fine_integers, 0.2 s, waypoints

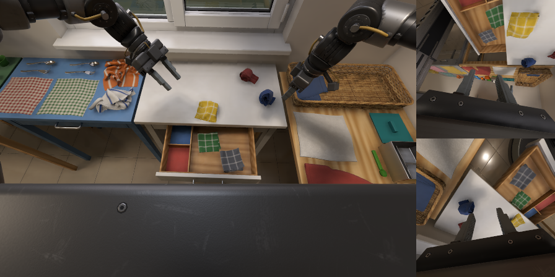R 558 -312 1027, 11 14 -98, -78 62 0, 48. L 541 123 1100, -34 -62 -71, 87 -49 0, 46. Base. Head 0 64. Camera 112 0 1537, 43 0 -90, 0 -100 0
55795,-31209,102673,-12939,26858,1168,4809,54095,12332,109979,22376,13077,-9223,4627,0,0,0,12,11206

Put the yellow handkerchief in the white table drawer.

55709,-31178,102683,-12942,26859,1159,4810,54082,12346,109970,22374,13078,-9224,4627,2,0,29,8,11206
